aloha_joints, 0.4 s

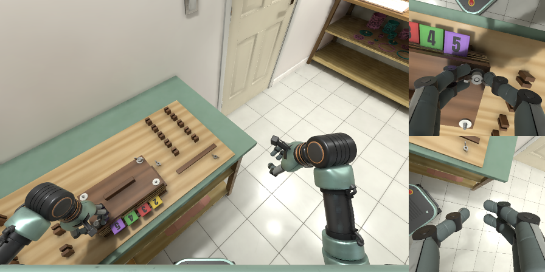R joints -5 11 130 19 -100 42, 439 -226 1066, 39 16 -91, 81 -53 26, 19, tips 0 -19 146, 12 18 147, -12 17 147. L joints -31 44 125 37 -85 -17, 272 353 943, 0 0 -100, -76 65 0, 19, tips 0 19 146, 12 -17 147, -12 -18 146. Torso joints 890. Base. Head 0 54. Camera 124 1 1641, 58 0 -81, 0 -100 0
[-0.544, 0.765, 2.174, 0.637, -1.491, -0.305, 0.15, 0.000, 0.019, 0.146, 0.012, -0.017, 0.147, -0.012, -0.018, 0.146, -0.088, 0.195, 2.277, 0.338, -1.744, 0.726, 0.15, 0.000, -0.019, 0.146, 0.012, 0.018, 0.147, -0.012, 0.017, 0.147, 0.890, 0.000, 0.000, 0.000, 0.000, 0.949]

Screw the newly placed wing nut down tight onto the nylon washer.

[-0.548, 0.778, 2.172, 0.648, -1.483, -0.658, 0.15, 0.000, 0.019, 0.146, 0.012, -0.018, 0.147, -0.012, -0.017, 0.146, -0.088, 0.196, 2.277, 0.339, -1.743, 0.726, 0.15, 0.000, -0.019, 0.146, 0.012, 0.018, 0.147, -0.012, 0.017, 0.147, 0.890, 0.000, 0.000, 0.000, 0.001, 0.949]
